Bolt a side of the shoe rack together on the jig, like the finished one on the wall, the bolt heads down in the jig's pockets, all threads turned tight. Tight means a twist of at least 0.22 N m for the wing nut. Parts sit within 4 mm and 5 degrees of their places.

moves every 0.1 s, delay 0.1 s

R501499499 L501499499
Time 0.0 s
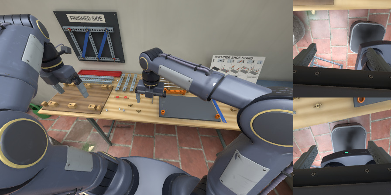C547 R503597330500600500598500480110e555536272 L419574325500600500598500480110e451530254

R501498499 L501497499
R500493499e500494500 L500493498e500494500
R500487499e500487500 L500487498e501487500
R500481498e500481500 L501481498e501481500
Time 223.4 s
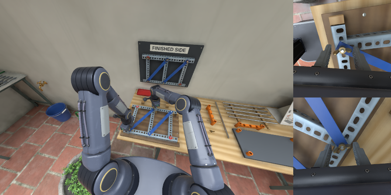C547 R516682385500600500454500589046e547591321 L464682334500600500530500595046e453549313

R500499499500440500500 L500499499500440500500
R501499499500439500460 L500499499500440500460
R501499499500440500460 L501500499500441500460
R501499499500443500460 L501499499500444500460e516501498
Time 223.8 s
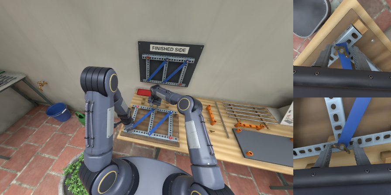C547 R516682385500600500402500519046e550593321 L464682334500600500445500583046e461548312

R500499499501464500500 L501499499500465500500
R500499499501487500460 L500499499500488500462
R500499499500498500472
L500500499
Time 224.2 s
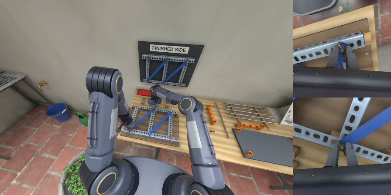C547 R515682385500600501403500476015e552594322 L465682334501600500415500553014e465548312

hold
hold
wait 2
R501500499500525500500 L500500499500524501500
R501500499500550500500 L500500499500549501500
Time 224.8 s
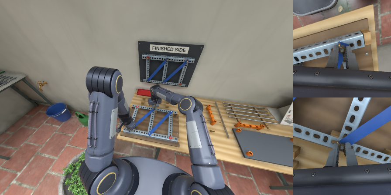C547 R515682385500600500402500480014e552594322 L465682334500600500417500557014e465548312

R501500499500560500500 L500500499500560500500
R500500499501561500500 L500500499500561500500
R500500499501561500500 L500500499500561500500e477502504
R500500499500562500500 L500500499500562500500
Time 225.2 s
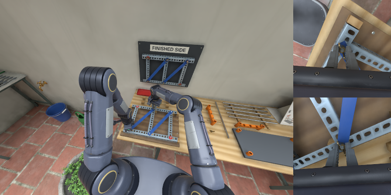C547 R516682385500600501421500562014e549592321 L465682334500600500490500599014e459548313

R500500499500562500500 L500500499500561500500
R500500499500561500500 L500500499500560500500
R500500499500560500500 L500500499500560500500
R500500500500562500500 L500500499500561500500
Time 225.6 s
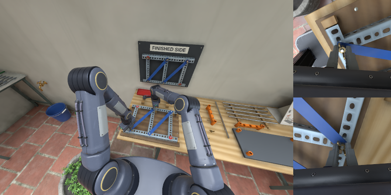C547 R516682385500600500500500600014e546590320 L465682334500600500571500570014e450549314

R500500500501562500500 L500500499500561500500
R500499500501561500500 L500500499500561500500
R500499500501562500500 L500500499500561500500
R500499500501562500500 L500500499500561500500
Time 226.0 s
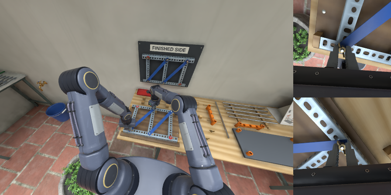C547 R516682385500600500571500571014e541588320 L465682334500600500600500499014e442551315

R500499500501561500500 L500500499500561500500e478509505
R501499500501561500500 L500500499500561501500
R501499500501560500500 L500500499500560501500
R501500500501562500500 L500500499500562500500
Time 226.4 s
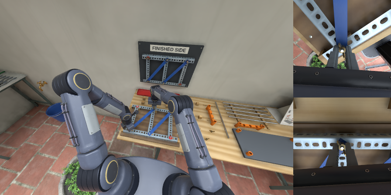C547 R516683385500600500597500478014e537588319 L465683334500600500552500415014e433554316

R501500500501561500500 L500500499500561500500
R501499500501562500500 L500500499500562500500
R501499500501562500500 L500500499500561500500
R501500500500561500500 L500500499500560500500e485511502
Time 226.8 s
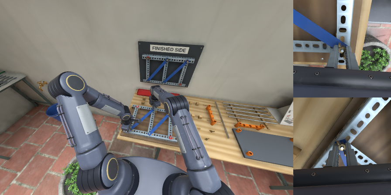C547 R515683385500600500544500410014e532587317 L465683334500600500466500406014e426558317

R501500500500562500500 L500500499501562500500
R501500500501561500500 L500500499501561500500
R501500499501561500500 L500500499500561501500
R501500499501560500500 L500500499500560501500
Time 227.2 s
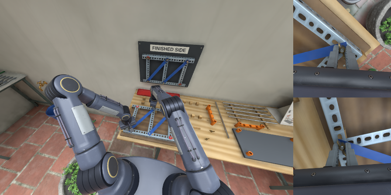C547 R515682385500600500456500410014e527588316 L465682334500600500405501469014e420561317

R501499499500560499500 L500500499500560500500e488510501
R501499499500557500510 L500500499500557500510
R501499499500536500506 L500500499500536500506
hold
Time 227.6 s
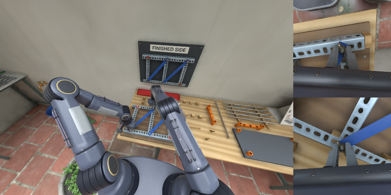C547 R516682385500600500404500472014e523589315 L465682334500600500413500549014e416565317

L501500499500502500500
R501499499501496500522 L501499498501496500523
R501500499500475500500 L501499498501475500500
R500499498500453500500 L501499499500452500500
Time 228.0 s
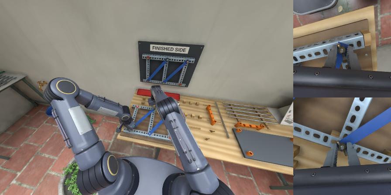C547 R516682385500600500404500471020e522589315 L465683334500600500412500548020e416565317

R501499499500441500500 L501499500500441500500e508495501
R501499499500440500500 L501499499500440500500
R501499499500438500500 L501499498500439500500
R501499499500440500500 L501499499500440500500
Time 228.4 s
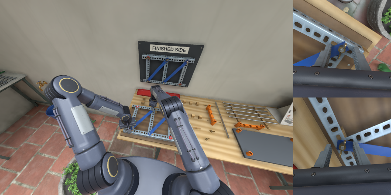C547 R516683385500600500449500414046e526588316 L465683334500600500403500476046e419562317

R501499498500440500500 L501499499500440500500
R501500498500438500500 L500499499500438500500
R500499499500440500500 L500499499500439500500
R501499499500440500500 L501500499500439500500
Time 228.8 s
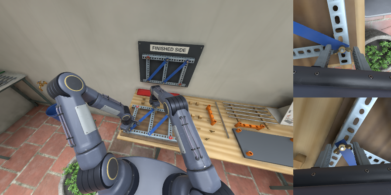C547 R516683385500600500546500411046e531587317 L465682334500600500469501405046e425558317

R501499499500440500500 L501500499500440500500e513495500
R501499499500439500500 L501499499500439500500
R500499499500439500500 L500499498500440500500
R500499499500438500500 L500499499500438500500
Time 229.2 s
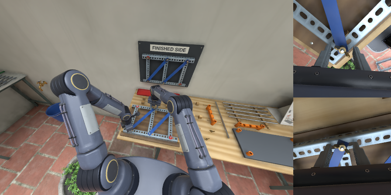C547 R516682385500600500595500468046e536587318 L465682334500600500544500410046e431555316

R501500498500439500500 L501499499500439500500
R501499498500440500500 L501499499500440500500
R501499498500439500500 L501499499500439500500
R501499499500438500500 L500500498500438500500
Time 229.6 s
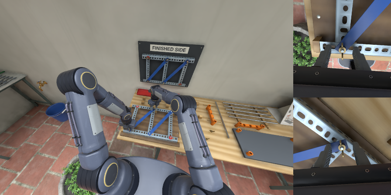C547 R516682385500600500577500564046e541588319 L464682334500600500600500490046e439552315

R501499499500439500500 L500500499500439500500
R500499499500440500500 L501499499500440500500e516497500
R500500499500440500500 L501499499500441500500
R500500499500439500500 L500499499500439500500
